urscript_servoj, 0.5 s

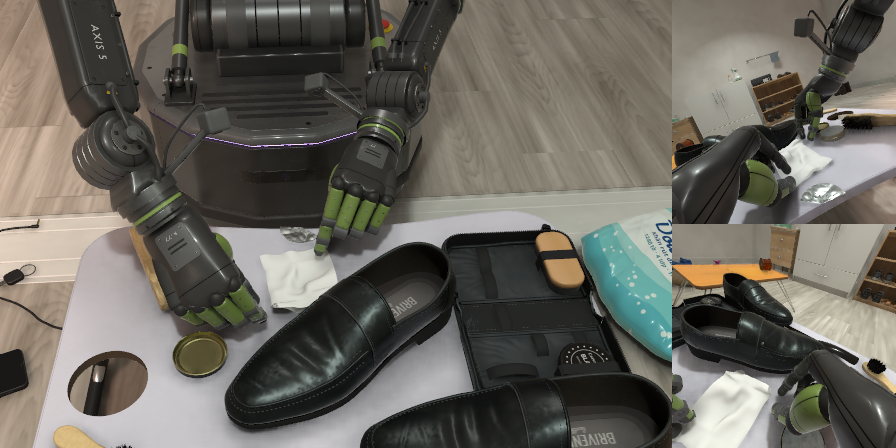R joints 61 3 -117 19 -12 25 139, 619 -38 281, -13 44 -89, 95 30 1, 2, tips 15 35 124, 16 60 125, 6 44 71, -10 40 62, -22 40 56. L joints 8 10 -30 72 -2 -2 34, 522 44 279, 45 -42 -78, -84 10 -54, 0, tips 15 -38 124, 16 -56 126, 6 -44 75, -10 -40 66, -22 -39 60. Torso joints 20. Camera 1152 13 883, -74 5 -67, 7 100 0
servoj([1.0649, 0.0539, -2.0453, 0.3279, -0.2046, 0.4350, 2.4184]) # right
rq_move(249) # right
set_thumb([0.015, 0.035, 0.124]) # right
set_index([0.016, 0.060, 0.125]) # right
set_middle([0.006, 0.044, 0.071]) # right
set_ring([-0.010, 0.040, 0.062]) # right
set_little([-0.022, 0.040, 0.056]) # right
servoj([0.1329, 0.1726, -0.5167, 1.2594, -0.0322, -0.0366, 0.5885]) # left
rq_move(255) # left
set_thumb([0.015, -0.038, 0.124]) # left
set_index([0.016, -0.056, 0.126]) # left
set_middle([0.006, -0.044, 0.075]) # left
set_ring([-0.010, -0.040, 0.066]) # left
set_little([-0.022, -0.039, 0.060]) # left
set_torso([0.020])

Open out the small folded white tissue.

servoj([1.0230, 0.3889, -1.7559, 0.9170, -0.3486, 0.1324, 2.2042]) # right
rq_move(242) # right
set_thumb([0.015, 0.032, 0.125]) # right
set_index([0.015, 0.061, 0.126]) # right
set_middle([0.006, 0.044, 0.074]) # right
set_ring([-0.010, 0.040, 0.066]) # right
set_little([-0.022, 0.039, 0.058]) # right
servoj([0.1335, 0.1715, -0.5163, 1.2541, -0.0330, -0.0341, 0.5877]) # left
rq_move(251) # left
set_thumb([0.014, -0.034, 0.125]) # left
set_middle([0.006, -0.044, 0.074]) # left
set_ring([-0.011, -0.040, 0.066]) # left
set_little([-0.021, -0.039, 0.059]) # left
